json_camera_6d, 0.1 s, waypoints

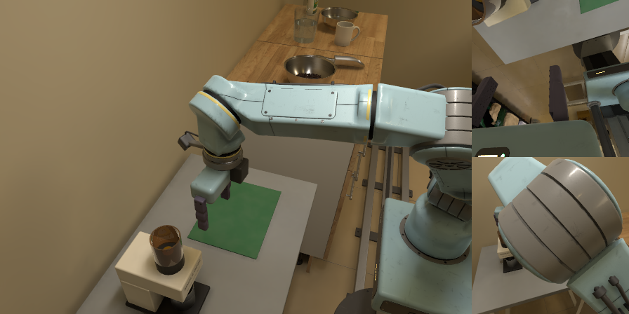R -23 72 680, 0 77 64, 45 -57 69, 72. Base. Camera 813, 0 -76 -65
{"arm": {"position": [-0.023, 0.072, 0.680], "rotation": [-0.893, -0.288, 0.345, 0.449, -0.573, 0.685], "gripper": 0.072}, "base": [0.000, 0.000, 0.000]}

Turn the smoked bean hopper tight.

{"done": true}
